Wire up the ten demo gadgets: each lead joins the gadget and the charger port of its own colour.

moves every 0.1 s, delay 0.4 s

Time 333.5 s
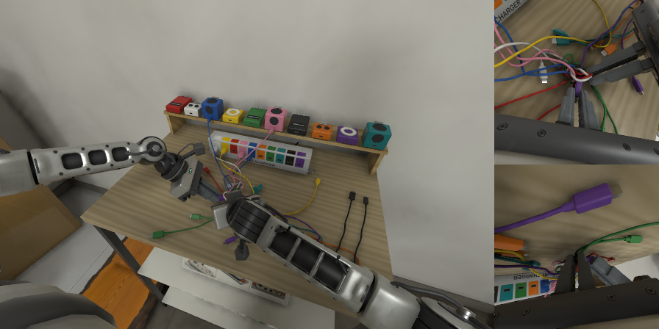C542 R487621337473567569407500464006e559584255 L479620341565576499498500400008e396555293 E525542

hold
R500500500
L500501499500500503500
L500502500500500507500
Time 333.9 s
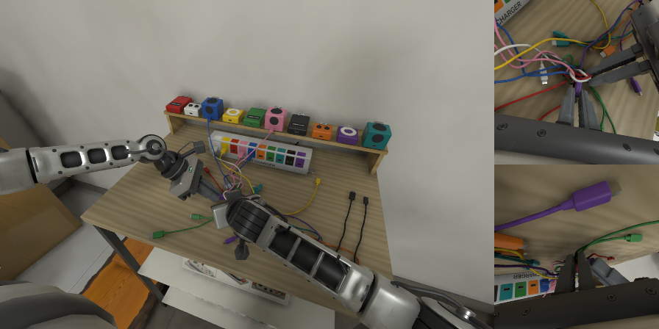C542 R487621337473567569407500464006e559584255 L479619341564577499498500400008e396554293 E525542

L500502500500500510500
L500503500500500512500
L500503500500500512500
L502502500500500511500
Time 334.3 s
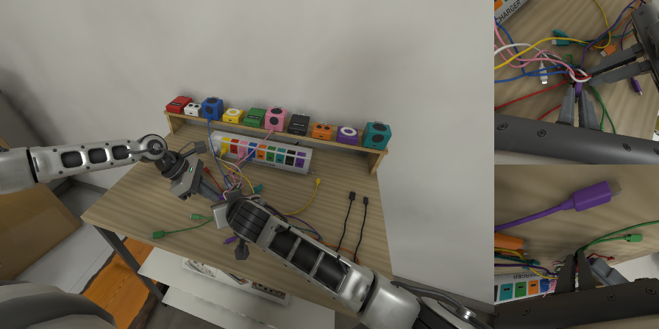C542 R487621337473567569407500464006e560584255 L479620341561579499498500400008e396554294 E525542

L504501500500500508500
L504501500
L504501500
L504501500
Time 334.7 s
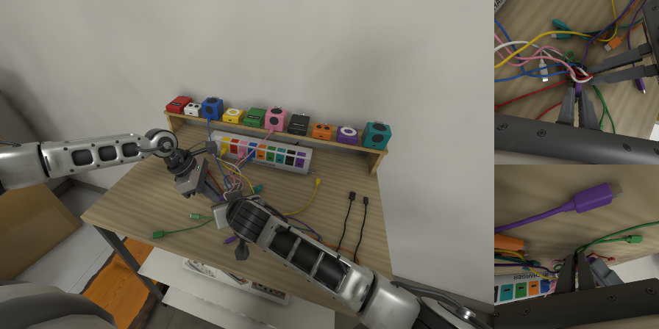C542 R487621337473567569407500464006e559584255 L480620341547588499498500400008e400555297 E525542

L504501499
hold
L502501499
hold
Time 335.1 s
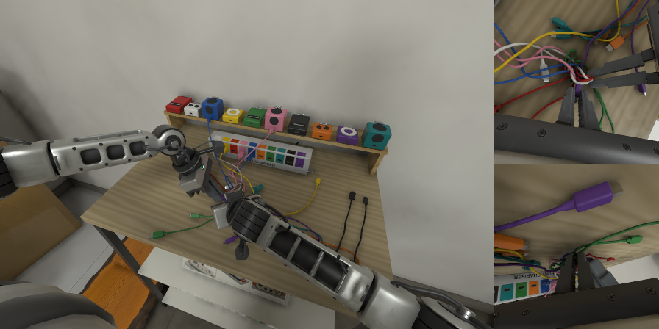C542 R487621337473567569407500464006e559584255 L481620342544590499499500400008e401556298 E525542

hold
L500500499500500496500
L499499499500500491500
L498498499500500488500
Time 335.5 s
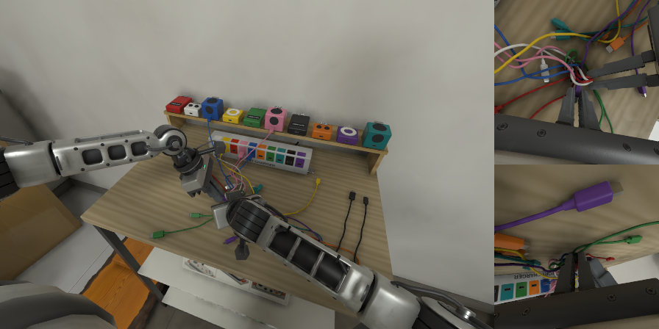C542 R488621337473567569407500464007e559584255 L481620341544590499499500400008e401556299 E525542

L499497500500500487500
L500498500500500486500
L501498501500500486500
L501498501500500487500
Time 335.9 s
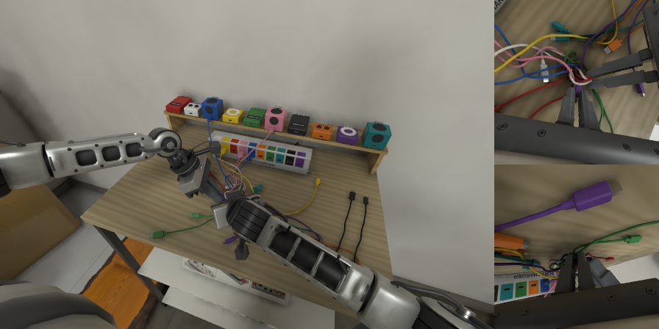C542 R487621337473567569407500464006e559584255 L481620341553585499499500400008e398555296 E525542

L501498501500500487500
L501500500500500488500
L501501500500500489500
L501500501500500493500
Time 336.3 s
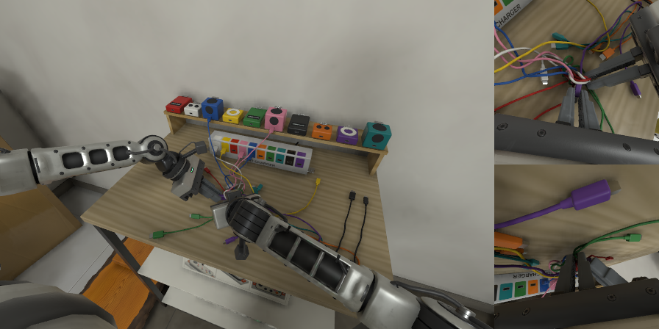C542 R487621337473567569407500464007e560584255 L481619341568573499499500400008e396555293 E525542

L501499500500500497500
hold
hold
L500500500
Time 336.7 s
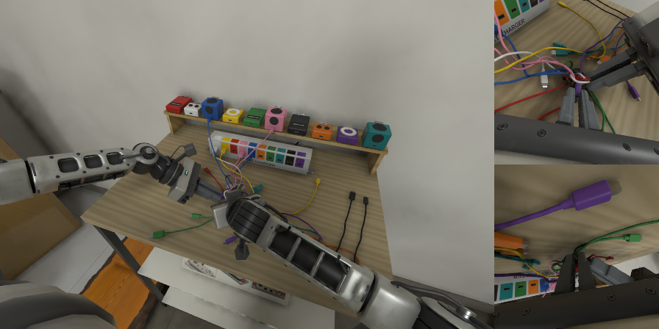C542 R487621337473567569407500464006e560584255 L481619341578562499499500400008e395557290 E525542

hold
L501500500
L501501500
L501504500500500501500
L501505500500500503500
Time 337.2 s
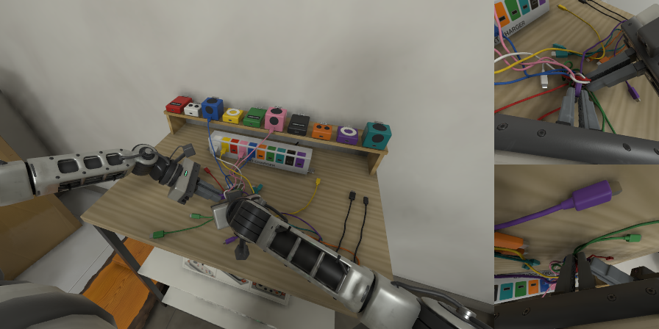C542 R487621337473567569407500464006e560584255 L481619341579562499499501400008e395558290 E525542

L500506500500500505500
L500505500500500506500
L501503499500500509500
L502501499500500512500
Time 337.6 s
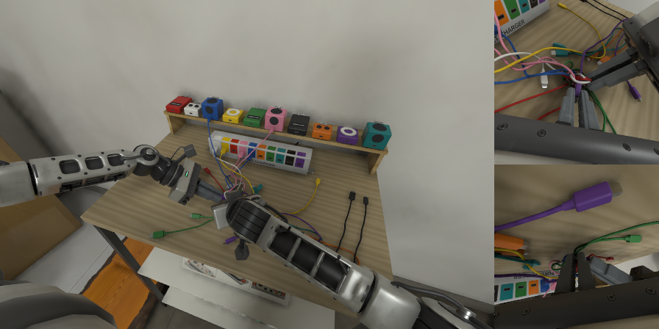C542 R487621337473567569407500464006e560584255 L481620341578563499499500400008e396558291 E525542

L502499500500500514500
L503498500500500513500
L502499500500500508500
L501500500500500503500
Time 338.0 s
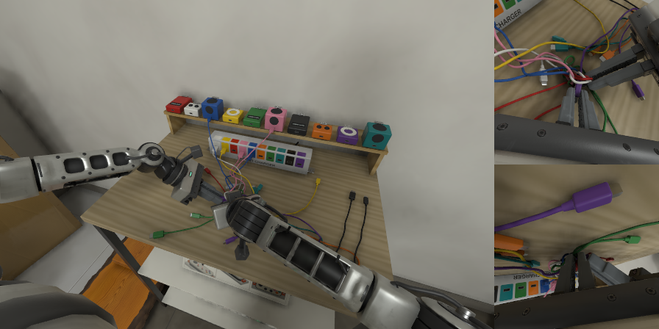C542 R487621337473567569407500464006e559584255 L482622341569572499498500400008e397556293 E525542

hold
hold
hold
L501500500
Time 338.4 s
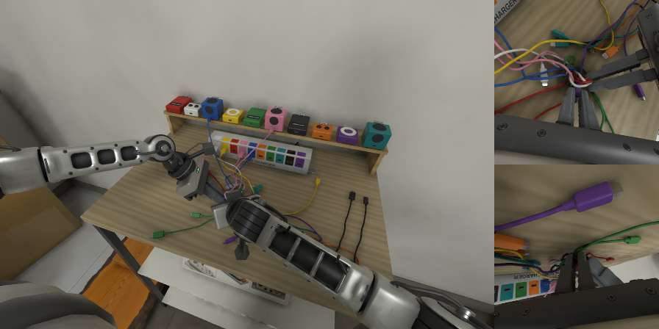C542 R487621337473567569407500464006e559584255 L482621341559581499499500400008e398555295 E525542

R499499498 L501499501
R499499497 L501498502
R499500497 L500498502
R499500496 L500498503
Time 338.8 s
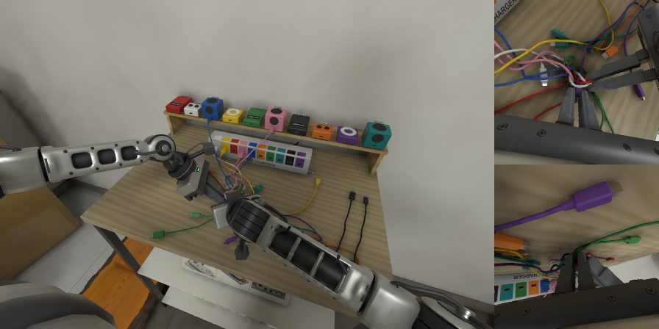C542 R487621337473567569407500464006e559584255 L482621341559581499498500400008e398555295 E525542

R499500496
R499501496 L500499504
R499501496
R499501496 L501499503
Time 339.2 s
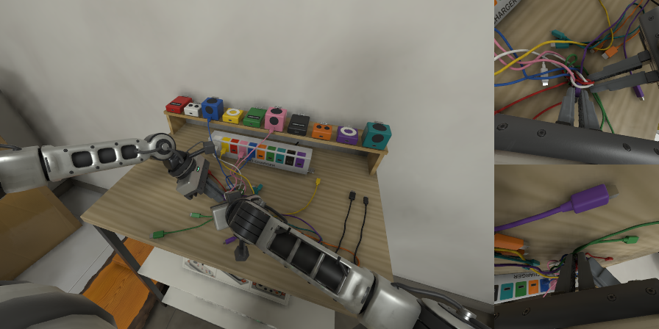C542 R487621336473567569407500464007e560584254 L482620341559581498498500400008e398555296 E525542

hold
hold
R500500500500500500500 L500500500
hold
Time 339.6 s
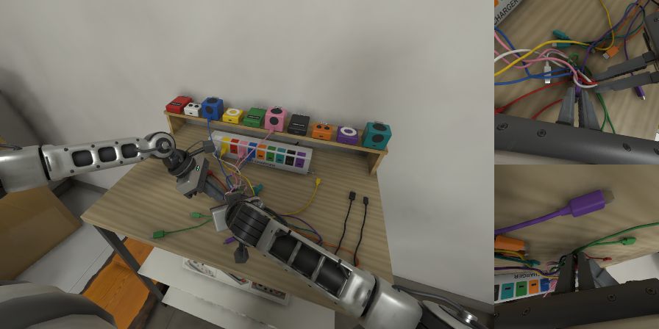C542 R487621335473567570407500464007e560585254 L482620342559581498498499400008e399555296 E525542

hold
L501499501500500500500
hold
hold
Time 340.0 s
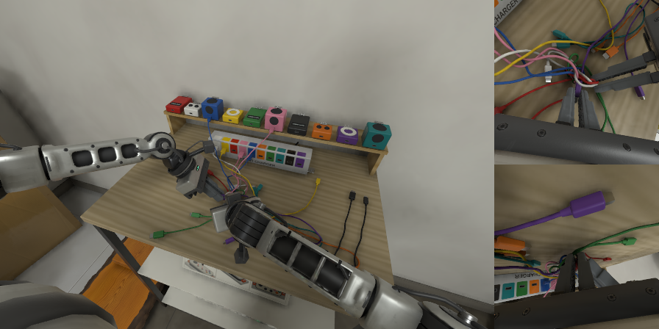C542 R487621335474567570406500465006e560585254 L482620342559581499498500400008e398555296 E525542

hold
R499501500500499500500 L501500502500505498500
L501500503500512496500
R499500500 L500499503500515495500
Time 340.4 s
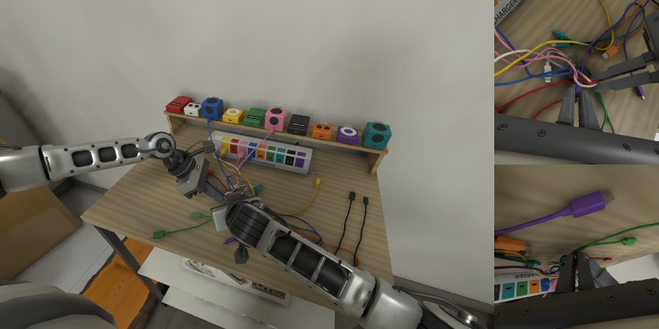C542 R487621335474567570406500465006e560585254 L482620342559581498498500400008e399555296 E525542

L500499502500515495500
L501499502500514495500
L501499502499512496500
L501500501499511497500
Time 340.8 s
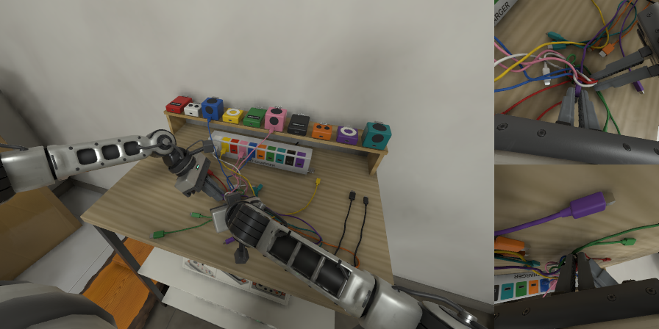C542 R487621335473567570407500464006e560585254 L482620342561578490484500401008e401558297 E525542

L500500501499511497500
L500500501499510497500
L501500501499510497500
L501500501
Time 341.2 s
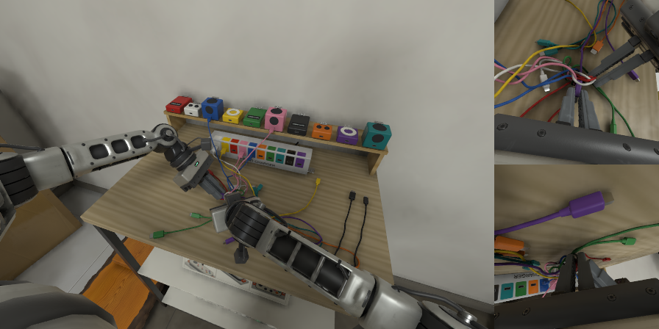C542 R487621335473567570407500464006e560585254 L482620343562575477465500406008e406561300 E525542

hold
L500500500500500500500
hold
hold
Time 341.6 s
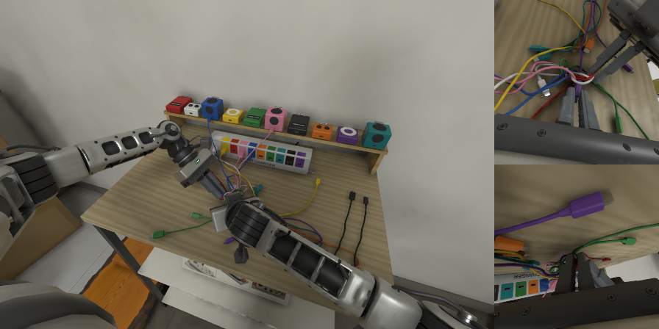C542 R487621335473567570407500464006e560585254 L482620344562572468453501412008e410563302 E525542

R500500499
R499500499
R499500498499500500500 L501501501
R498500498 L501501502
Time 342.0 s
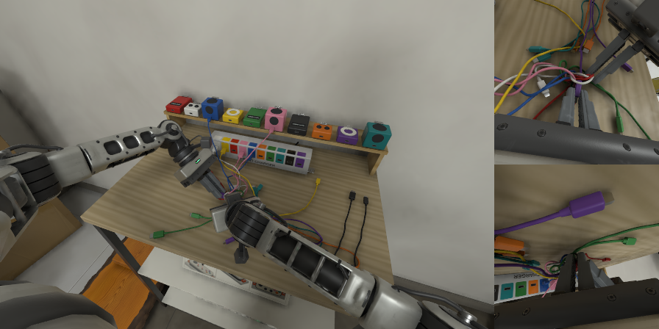C542 R487621335473567570407500464006e560585254 L482620344562572468453501412008e410563302 E525542

R497500498 L502500502
R497501497 L502499502
R497501497 L502499502
R497501497 L503499502
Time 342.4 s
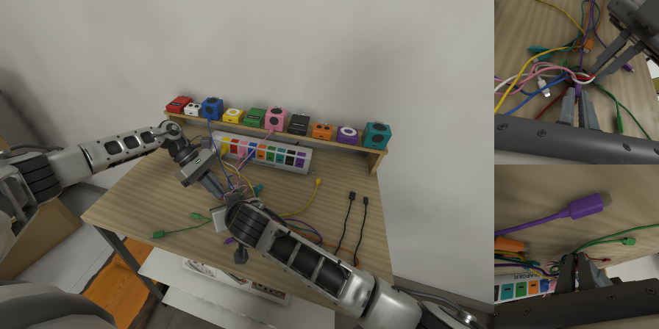C542 R487621335473567569407500464007e560585254 L482620344561572467453501412008e411563303 E525542

R496500496 L503499503
R496500496 L503499503
R495501496 L503499503
hold
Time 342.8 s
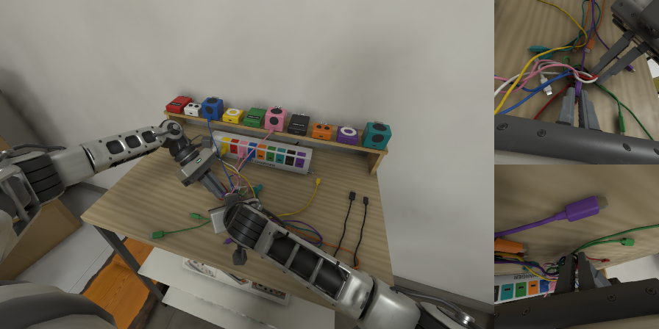C542 R486621334474567569406500465007e559585254 L482620344561572467452500412008e411563303 E525542

R500499500 L500499500500499499500
hold
hold
hold
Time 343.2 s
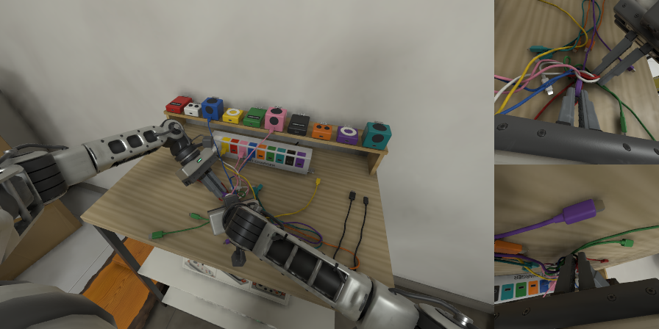C542 R486621334474567570406501465007e559585253 L482620344560572466452500413008e412563303 E525542

hold
R499500500500500500500
R499500500500499500500 L502499500501499500500
hold
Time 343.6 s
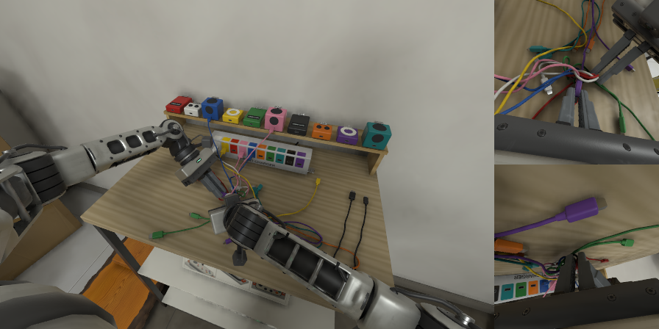C542 R486621334474567569407500464007e559585254 L482620344561572466452500412008e412563303 E525542

hold
hold
hold
L500500498500497500500
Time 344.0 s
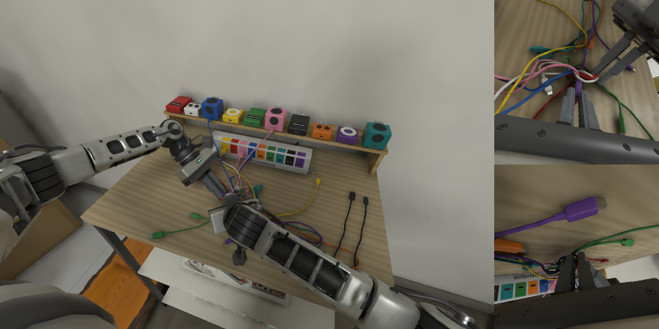C542 R486621334474567569407500464007e559585254 L482620344561572467452501412008e411563303 E525542

L499500495500494501500
L499500494500493501500
L498500493500492501500
L498499492500490501500
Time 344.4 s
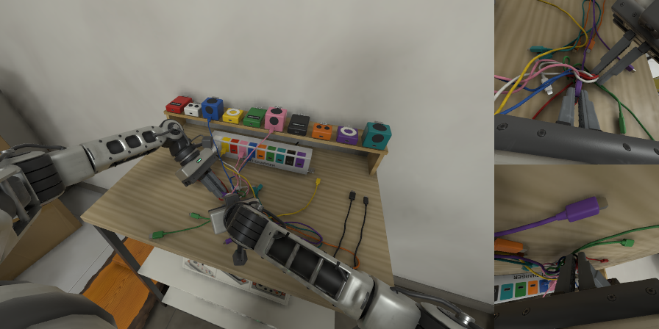C542 R486621334474567569407500464007e559585254 L482620344561573468454500411008e410563303 E525542

L497499492500489500500
L498498494499492498500
L500497498499495496500
L501496499499497496500
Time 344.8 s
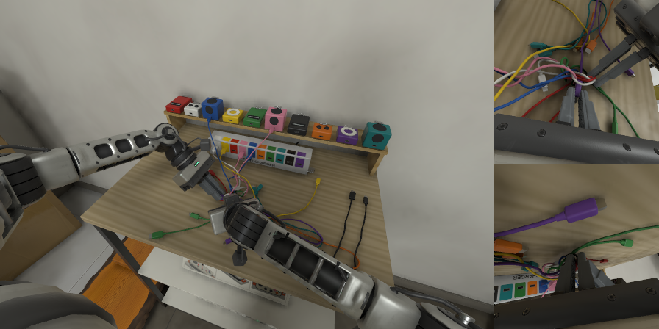C542 R486621334473567569407500464006e559585254 L481620341563574477465500406008e404561299 E525542

L501496499498498495500
L501495499498499493500
L500495499498500492500
L500496499498500493500
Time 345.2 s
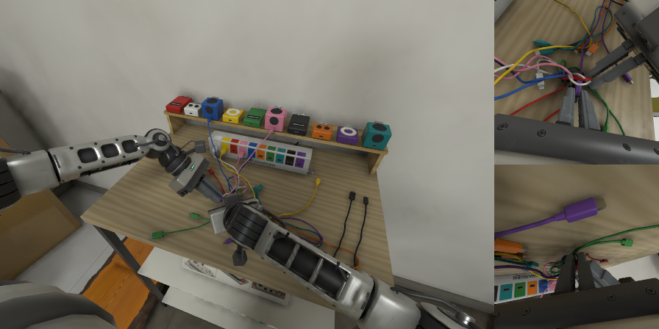C542 R486621334473567569407500464006e559585254 L481619340568571482474500403008e400559296 E525542

L501498500498500493500
R500502500 L501501500498500493500
L501503500499500493500
L501505500498500493500
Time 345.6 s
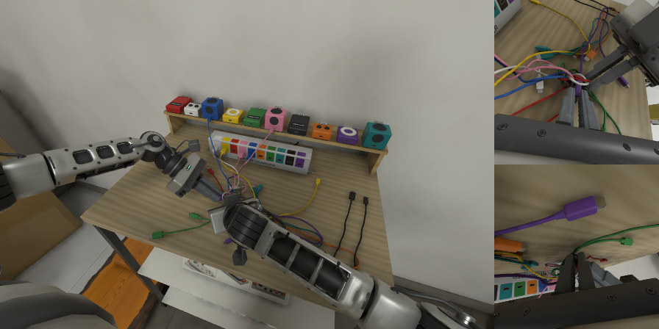C542 R486621334473567569407500464006e560585254 L481617339575564481475500403008e400560294 E525542

L501505500498500493500
hold
hold
L500500500
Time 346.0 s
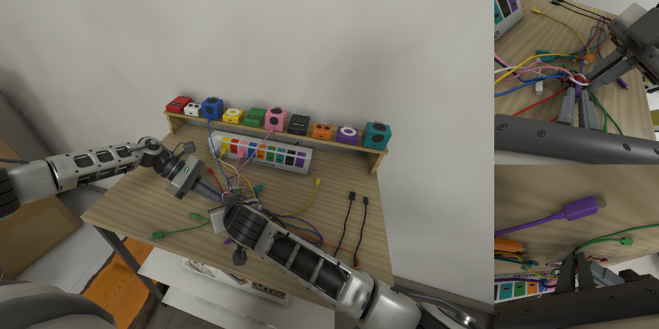C542 R486621334473567569407500464006e560585254 L481619340581556479475500403008e401563294 E525542

hold
L500501500
L500503500
L501506501
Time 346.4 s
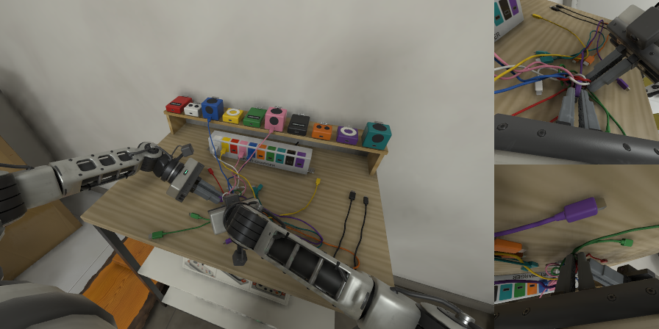C542 R486621334473567569407500464006e559585254 L481620340582553479475500403008e401564293 E525542

L501507501501500504500
L500506500502500508500
L499505500502500509500
L499504500502500509500
R499499500500500501490 L500503500502500508500
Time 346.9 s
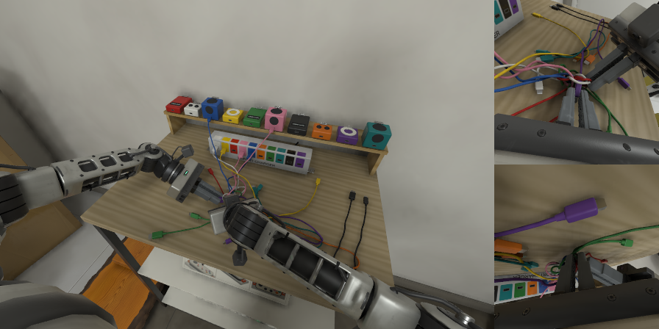C542 R486621334473567569407500464006e559585254 L482621340582553479475500403008e402565294 E525542

L501501501502500505500
L501501500501500503500
hold
hold
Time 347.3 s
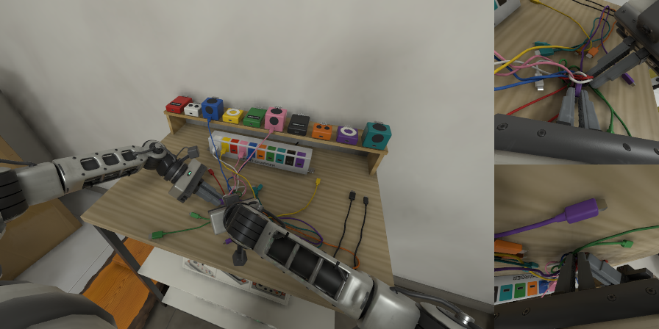C542 R486621334473568569407500464006e559585254 L481623340575564480475500403008e402562295 E525542

hold
hold
hold
hold
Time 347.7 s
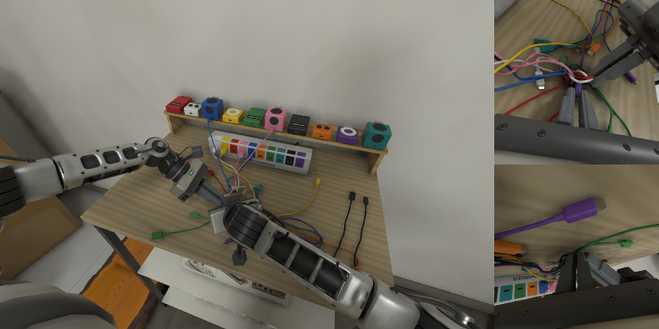C542 R486621334473567569407500464005e559585254 L481623340572567481475500403008e402562295 E525542

L500497500501500503500
L500493499502500507500
L501493499502500507500
L502496499501500506500
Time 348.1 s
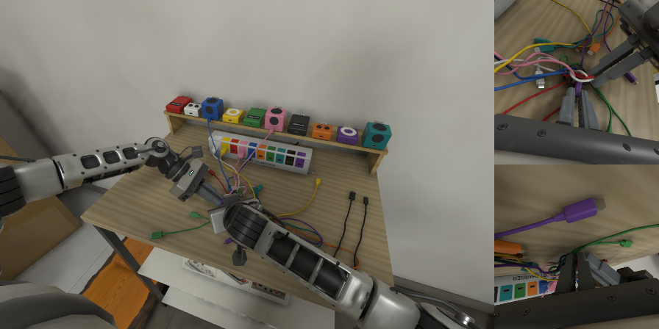C542 R486621334473567569407500464006e559585254 L481623340572567481475500403008e402562295 E525542

L503498499502500506500
L504499499502500507500
L504499499501500505500
hold
